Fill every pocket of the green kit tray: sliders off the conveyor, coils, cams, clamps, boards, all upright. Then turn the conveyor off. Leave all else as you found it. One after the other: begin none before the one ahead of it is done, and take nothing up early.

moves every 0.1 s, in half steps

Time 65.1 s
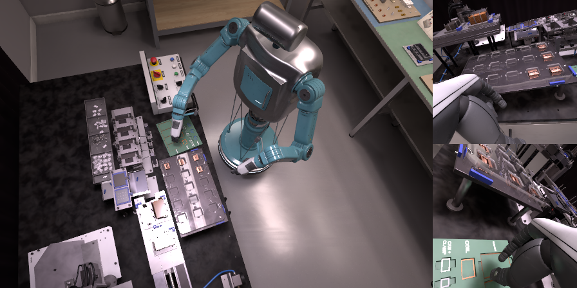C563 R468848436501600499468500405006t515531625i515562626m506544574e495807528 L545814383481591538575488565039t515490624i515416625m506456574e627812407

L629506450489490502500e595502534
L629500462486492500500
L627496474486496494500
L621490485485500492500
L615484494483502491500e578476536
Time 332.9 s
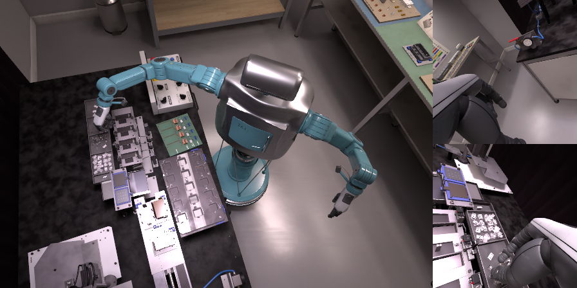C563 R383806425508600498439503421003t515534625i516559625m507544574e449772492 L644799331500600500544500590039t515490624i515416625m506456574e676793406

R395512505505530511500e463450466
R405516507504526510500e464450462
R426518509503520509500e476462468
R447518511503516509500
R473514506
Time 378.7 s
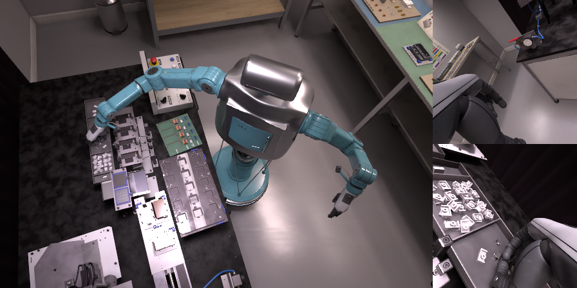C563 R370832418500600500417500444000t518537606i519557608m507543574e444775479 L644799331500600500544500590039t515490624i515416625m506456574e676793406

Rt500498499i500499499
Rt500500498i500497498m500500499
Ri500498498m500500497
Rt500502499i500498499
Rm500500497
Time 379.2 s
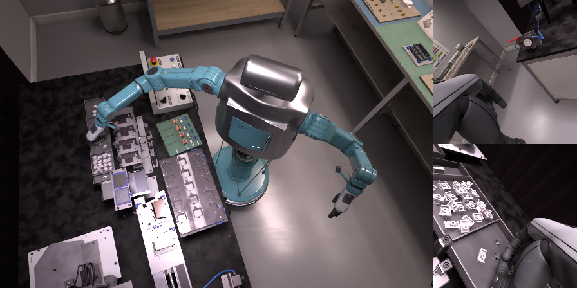C563 R370833418500600500417500444000t518535606i519555608m507543571e444775479 L644799331500600500544500590039t515490624i515416625m506456574e676793406

Rt500503499m500500497
hold
Rm500500498
R500496500
R500492500
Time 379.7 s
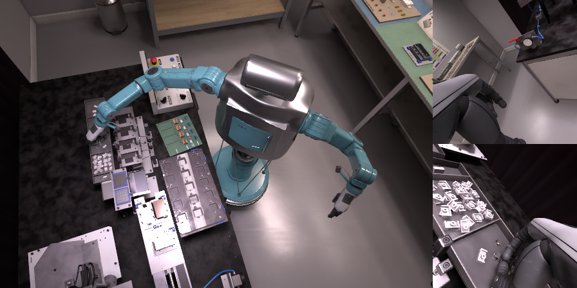C563 R370832418500600500417500444000t517535606i519555608m507544568e444774479 L644799331500600500544500590039t515490624i515416625m506456574e676793406

R500484500
R500478500
R500468500
R501460501500498500500
R506446503500492500500
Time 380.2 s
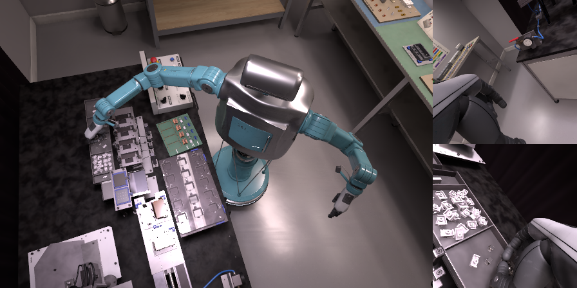C563 R370825419500600500418500443000t517535606i519555608m507544568e443771481 L644799331500600500544500590039t515490624i515416625m506456574e676793406

R514436506500484500500
R532438511500478497500e512488533
R548446518500476497500e524516538
R561454527500476500500
R578464536500472500500
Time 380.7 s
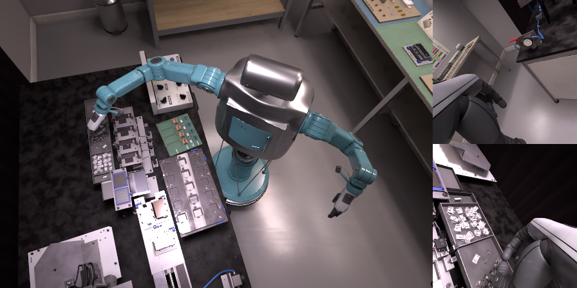C563 R380810422500600500430500429000t517536606i519555608m507544568e447770490 L644799331500600500544501590039t515490624i515416625m506456574e676793406

R593476544501470499500
R599488547501468499500
R602498547500468497500
R602506547500468497500
R600514546500466497500
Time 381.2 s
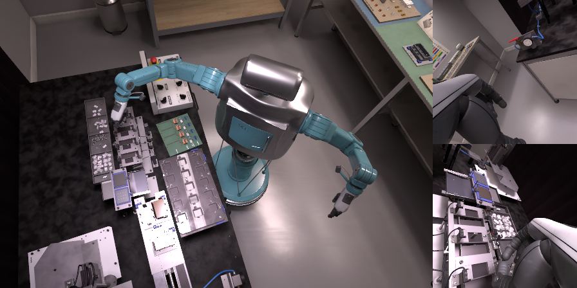C563 R405807435499600500453499412000t517536606i519555608m507544568e464783503 L644799331500600500544500590039t515490624i515416625m506456574e676793406

R602520544500466497500
R601526543500466497500
R601532543501468499500
R598536543501468499500
R598540543500466497500
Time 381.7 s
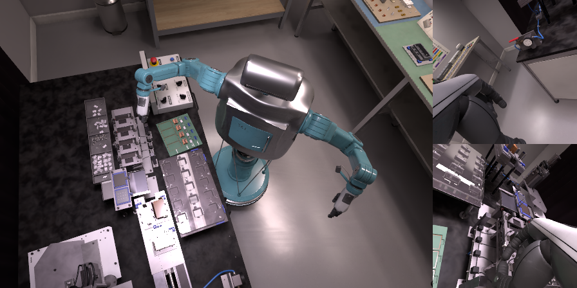C563 R429812445499600500478500402000t517536606i519555608m507544568e486790512 L644799331500600500544500590039t515490624i515416625m506456574e676793406

R596544541500466497500
R595548540500468497500
R591554538500468497500
R587560537500468497500
R582566535500466497500
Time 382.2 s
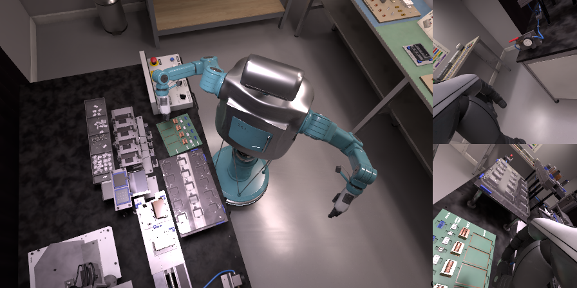C563 R456827458499600500511500401000t517536606i519555608m507544568e510790517 L644799331500600500544500590039t515490624i515416625m506456574e676793406

R574574532500468497500e559480510
R563580529501468499500
R549582523500470500500
R533578515500476500500
R517562506500482500500
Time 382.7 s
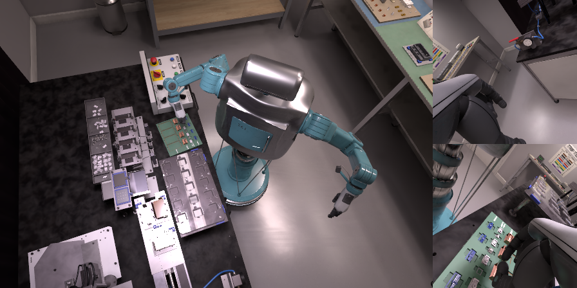C563 R471846464500600500536500407000t517536606i519555608m507544568e521789517 L644799331500600500544500590039t515490624i515416625m506456574e676793406

R507542502500488500500
R501520501
hold
hold
R499510499
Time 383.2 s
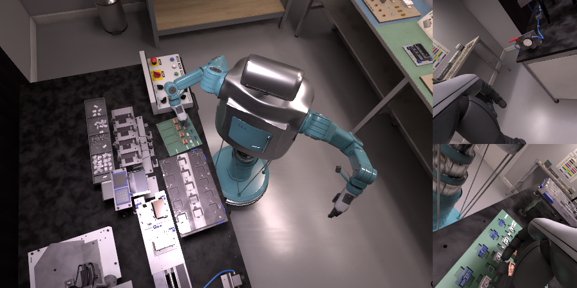C563 R472853465500600500543500410000t517536606i519555608m507544568e520790516 L644799331500600500544500590039t515490624i515416625m506456574e676793406

R499520499
R500522500
R500518500
R500516500
R500514500
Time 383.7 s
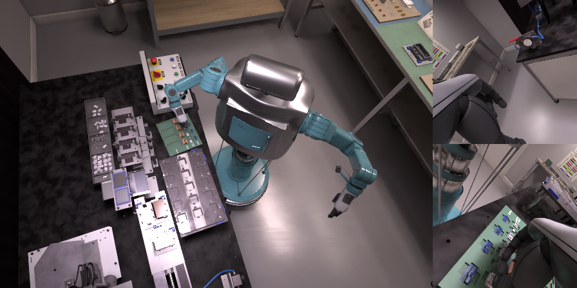C563 R472858465500600500543500410000t517536606i519555608m507544568e519792515 L644799331500600500544500590039t515490624i515416625m506456574e676793406

R500510500
R500508500
hold
hold
R499502499
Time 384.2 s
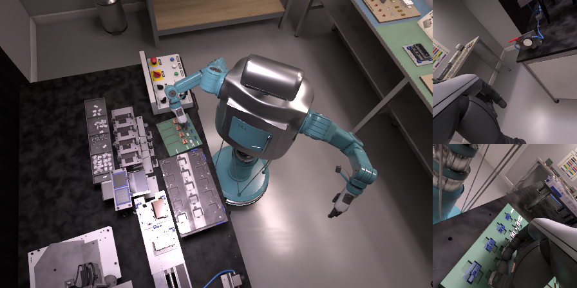C563 R472860465500600500543500410000t517536606i519556608m507544568e519792514 L644799331500600500544500590039t515490624i515416625m506456574e676793406

hold
R500500500499500501500t501502500
Rt500501500i500499500
R500500500499500501500t500499500i500501500
R500498500t500498500i500502500
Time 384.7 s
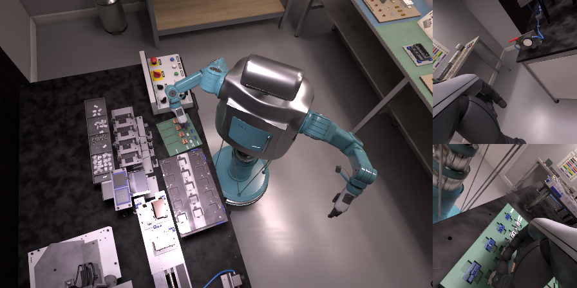C563 R472860465499600499543500410000t518536606i519556608m507544568e520792514 L644799331500600500544500590039t515490624i515416625m506456574e676793406

R500492500t500497500i500503500
R500484500t500497500i499505500m500500502
R500474500t500500501i499503500m500500504
R500462500500508500500m500500505
R497450500500518500500t500501500m500499503
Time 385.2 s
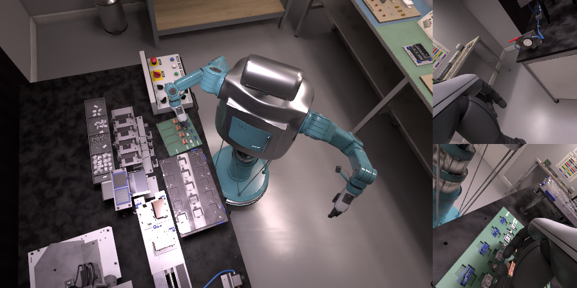C563 R472854465499600499541500409004t517533607i518560608m507543571e521790516 L644799331500600500544500590039t515490624i515416625m506456574e676793406

R492438497500526500500m499500502e525488504
R485428495500534500500m499500502
R475424491500538500500
R465426489500538500500
R455430487500538500500
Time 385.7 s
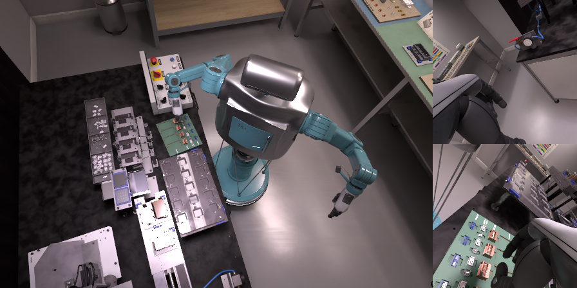C563 R467836463498600500512500401003t517534606i518561608m506543574e525787517 L644799331500600500544500590039t515490624i515416625m506456574e676793406

R450434484500540500500
R444440481500540500500
R438446481500540500500
R434450480499540501500
R431454479499538501500
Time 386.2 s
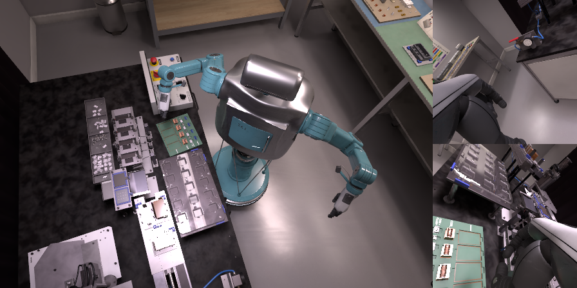C563 R451820458499600501475500403003t517534606i518561608m506543574e514788518 L644799331500600500544500590039t515490624i515416625m506456574e676793406

R430460478500538500500
R427464478500540500500
R424468478499540501500
R424472478499540501500
R424476475500540500500
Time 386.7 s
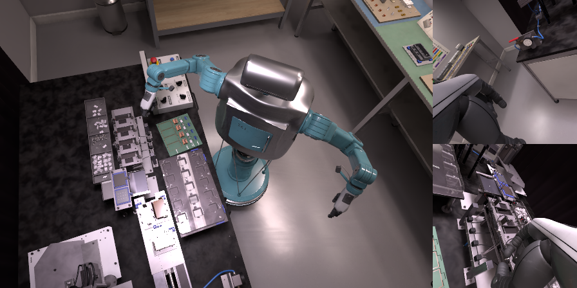C563 R432810452499600500442500418003t517534606i518561608m506543574e494788516 L644799331500600500544500590039t515490624i515416625m506456574e676793406

R423478476500540500500
R420480476501538501500
R422484475501538501500
R420490476499540501500
R420494476499540501500
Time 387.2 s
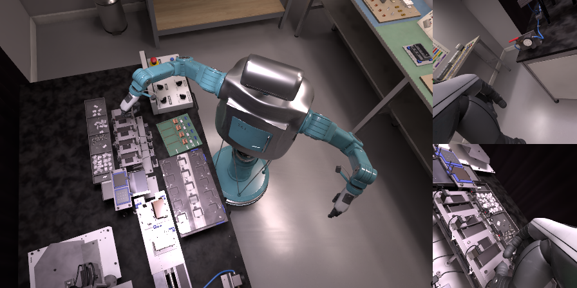C563 R413806446500600501419501441003t517534606i518561608m506543574e474786509 L644799331500600500544500590039t515490624i515416625m506456574e676793406

R420496476501538501500
R419500475501538501500
R420508473499540501500
R422514475499540501500
R423522476501538501500
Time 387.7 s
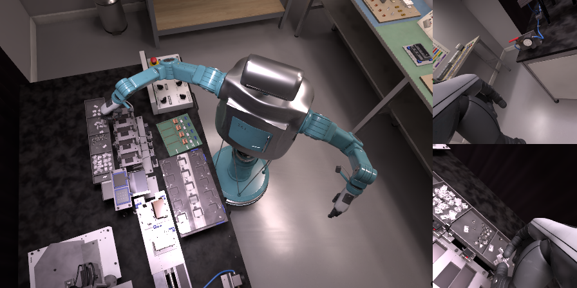C563 R389806439501600500402501478003t517534606i518561608m506543574e457779498 L644799331500600500544500590039t515490624i515416625m506456574e676793406

R426530476501538501500
R437540480499536501500
R452548484499532501500
R473548492500524503500
R489542497500516503500
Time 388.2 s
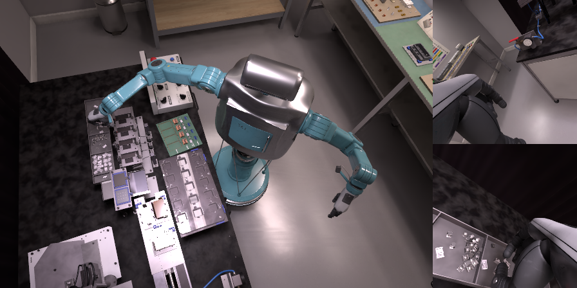C563 R374815434500600501400500507003t517534606i518561608m506543574e446772488 L644799331500600500544500590039t515490624i515416625m506456574e676793406

R499526499500508500500
hold
hold
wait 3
R500502500
hold
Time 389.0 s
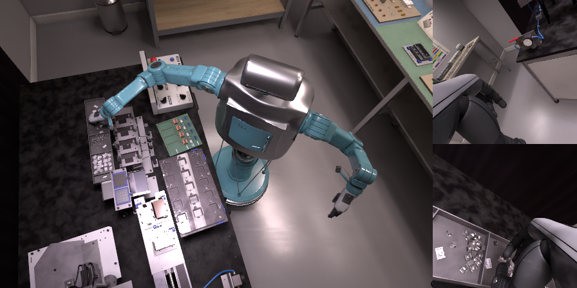C563 R374819434500600501401500512003t517534606i518561608m506543574e446773487 L644799331500600500544500590039t515490624i515416625m506456574e676793406

hold
hold
R500518486
R498534472499500501500
R497542473497502500500
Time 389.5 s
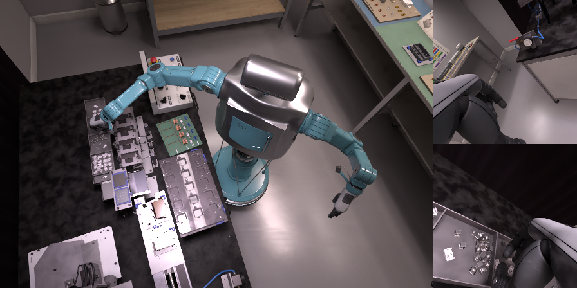C563 R373824430500600500401500512003t517534606i518561608m506543574e446775484 L644799331500600500544500590039t515490624i515416625m506456574e676793406

R498540483
R500532494
R501520499
R500512500
R500508500
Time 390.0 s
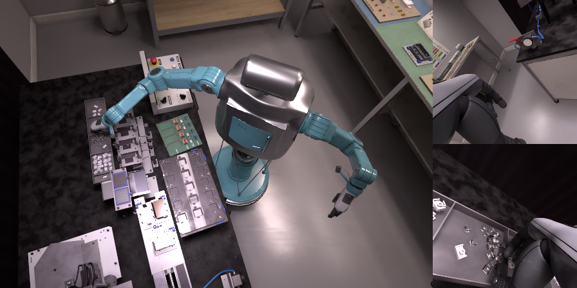C563 R373831429500600500401500513003t517534606i518561608m506543574e446778481 L644799331500600500544500590039t515490624i515416625m506456574e676793406

hold
hold
Rt500502500i500497500
Rt500504500i501495500
Ri501494500
Ri501494499
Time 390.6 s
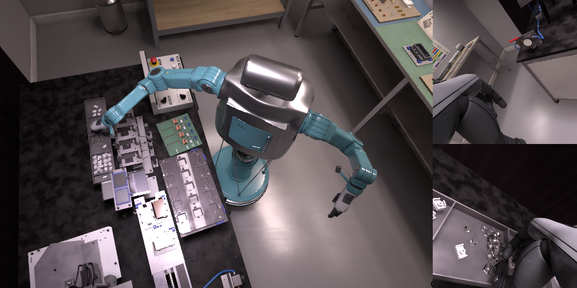C563 R373831429500600500401500513000t517536607i519557609m506543574e447778481 L644799331500600500544500590039t515490624i515416625m506456574e676793406

Rt500499500i500499499
Rt500501498i500498498m500501498
Rt501501498m500500497
Rt501503499i501497499m500500497
Rm500500497
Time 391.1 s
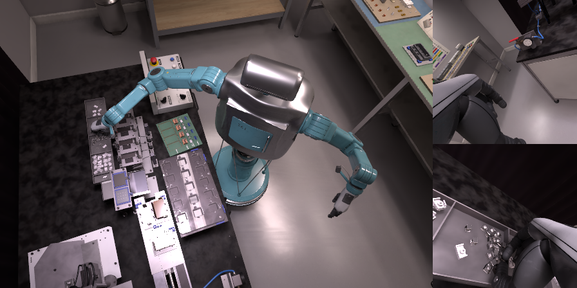C563 R373831429500600500401500513000t518535606i519556608m506543571e447778481 L644799331500600500544500590039t515490624i515416625m506456574e676793406

Rm500500497
Rt500502499i500498499m500500497
hold
R500498500
R500492500
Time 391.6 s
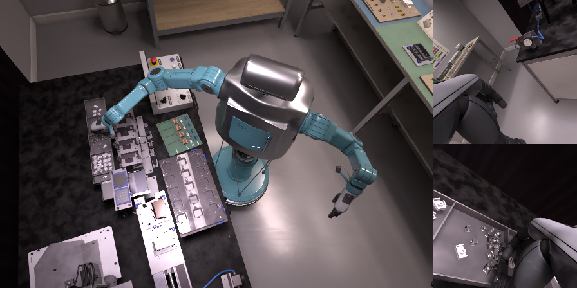C563 R373830429500600500401500513000t518535607i519556608m506543568e447778481 L644799331500600500544500590039t515490624i515416625m506456574e676793406

R500484500
R500478500e494484505
R500470500
R500460500500498500500
R501452501500490500500t500503498m500501499
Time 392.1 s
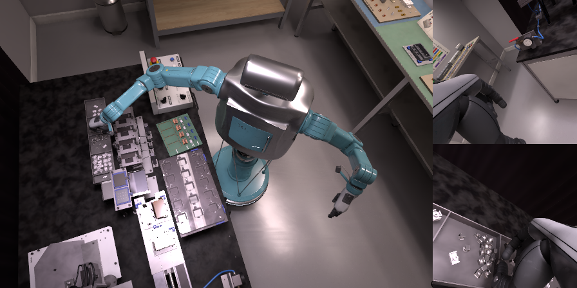C563 R373822429500600500401500511000t518535606i519556608m506543568e445774483 L644799331500600500544500590039t515490624i515416625m506456574e676793406

R506446503500480500500
R514436506500470500500
R527430511500464500500
R543438520501462499500
R556452527500462497500
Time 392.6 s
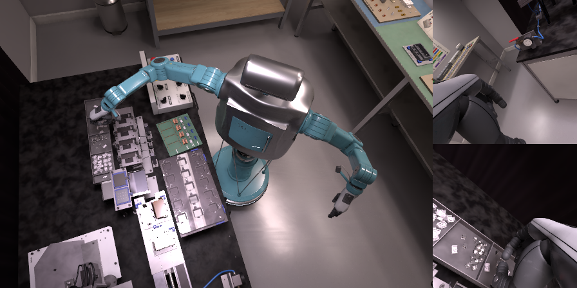C563 R381806432500600500402500481000t517536606i519556608m506544567e449772492 L644799331500600500544500590039t515490624i515416625m506456574e676793406

R565470535499462499500
R571486538500460500500
R574500538501460499500
R575510536501462499500
R575518536500462497500
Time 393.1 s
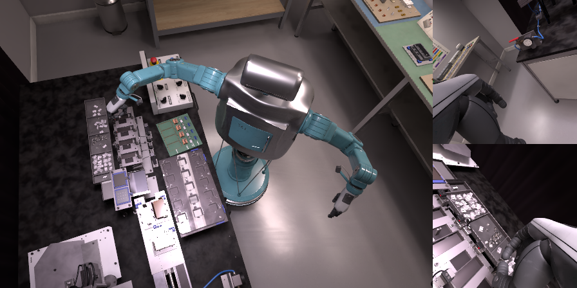C563 R400804442499600500415499448000t517536606i519556608m506544567e464783503 L644799331500600500544500590039t515490624i515416625m506456574e676793406

R574522535500460497500
R573526533500460497500
R571530535500462497500
R571534535500462497500
R570536533499460499500
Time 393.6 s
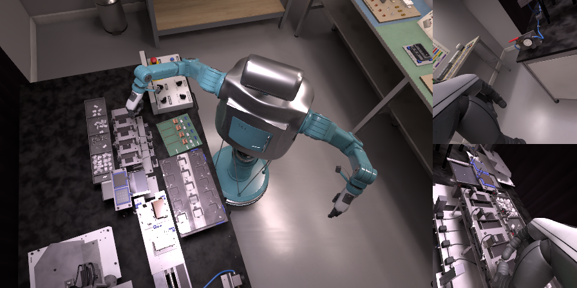C563 R419811452500600500439500421000t517536606i519556608m506544567e483789511 L644799331500600500544500590039t515490624i515416625m506456574e676793406

R568538532499460499500
R565540532500460497500
R565542532501460499500
R565542532500462500500
R565542532499462499500
